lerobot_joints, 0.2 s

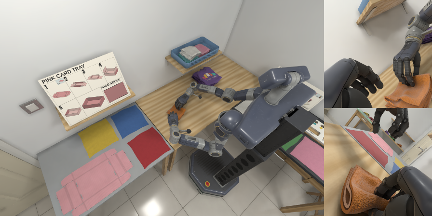R joints -14 53 -15 19 79 -73 -108, 530 127 26, -2 43 -90, -23 88 42, 8, tips 15 37 123, 21 60 125, 4 61 125, -13 57 122, -28 59 109. L joints -2 -1 48 102 72 -86 -68, 426 267 123, 42 -41 -81, -73 38 -57, 35, tips 15 -22 124, 21 -72 126, 4 -72 125, -13 -72 122, -28 -74 110. Torso joints 583. Base. Camera -64 766 1225, 47 -35 -81, -57 -82 2
{"right_j1.pos": -14.2, "right_j2.pos": 52.8, "right_j3.pos": -15.5, "right_j4.pos": 18.8, "right_j5.pos": 78.6, "right_j6.pos": -73.4, "right_j7.pos": -108.2, "right_grip.pos": 8, "right_thumb_x.pos": 15.4, "right_thumb_y.pos": 37.4, "right_thumb_z.pos": 123.3, "right_index_x.pos": 21.2, "right_index_y.pos": 59.7, "right_index_z.pos": 125.1, "right_middle_x.pos": 4.0, "right_middle_y.pos": 61.1, "right_middle_z.pos": 125.0, "right_ring_x.pos": -12.6, "right_ring_y.pos": 57.4, "right_ring_z.pos": 122.2, "right_little_x.pos": -27.9, "right_little_y.pos": 58.9, "right_little_z.pos": 109.5, "left_j1.pos": -1.9, "left_j2.pos": -0.9, "left_j3.pos": 48.5, "left_j4.pos": 102.2, "left_j5.pos": 71.9, "left_j6.pos": -85.8, "left_j7.pos": -68.3, "left_grip.pos": 37, "left_thumb_x.pos": 14.5, "left_thumb_y.pos": -21.7, "left_thumb_z.pos": 124.4, "left_index_x.pos": 21.1, "left_index_y.pos": -71.8, "left_index_z.pos": 125.5, "left_middle_x.pos": 3.9, "left_middle_y.pos": -71.8, "left_middle_z.pos": 125.5, "left_ring_x.pos": -12.9, "left_ring_y.pos": -72.3, "left_ring_z.pos": 121.9, "left_little_x.pos": -28.0, "left_little_y.pos": -74.1, "left_little_z.pos": 109.6, "t1.pos": 583.5, "forward.pos": 0.0, "left.pos": 0.0, "turn_left.pos": 0.0}

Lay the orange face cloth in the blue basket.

{"right_j1.pos": -14.1, "right_j2.pos": 52.6, "right_j3.pos": -15.6, "right_j4.pos": 19.3, "right_j5.pos": 78.5, "right_j6.pos": -73.4, "right_j7.pos": -107.9, "right_grip.pos": 0, "right_thumb_x.pos": 16.4, "right_thumb_y.pos": 51.4, "right_thumb_z.pos": 118.3, "right_index_x.pos": 20.2, "right_index_y.pos": 51.2, "right_index_z.pos": 122.1, "right_middle_x.pos": 4.0, "right_middle_y.pos": 56.7, "right_middle_z.pos": 123.4, "right_ring_x.pos": -12.6, "right_ring_y.pos": 56.3, "right_ring_z.pos": 122.0, "right_little_x.pos": -27.9, "right_little_y.pos": 57.6, "right_little_z.pos": 109.5, "left_j1.pos": -1.9, "left_j2.pos": -0.9, "left_j3.pos": 48.5, "left_j4.pos": 102.2, "left_j5.pos": 71.9, "left_j6.pos": -85.8, "left_j7.pos": -68.3, "left_grip.pos": 37, "left_thumb_x.pos": 14.7, "left_thumb_y.pos": -21.8, "left_thumb_z.pos": 124.4, "left_index_x.pos": 21.1, "left_index_y.pos": -71.9, "left_index_z.pos": 125.5, "left_middle_x.pos": 3.9, "left_middle_y.pos": -71.9, "left_middle_z.pos": 125.5, "left_ring_x.pos": -12.9, "left_ring_y.pos": -72.4, "left_ring_z.pos": 121.9, "left_little_x.pos": -28.0, "left_little_y.pos": -73.5, "left_little_z.pos": 109.6, "t1.pos": 583.5, "forward.pos": -0.1, "left.pos": 0.3, "turn_left.pos": 0.0}
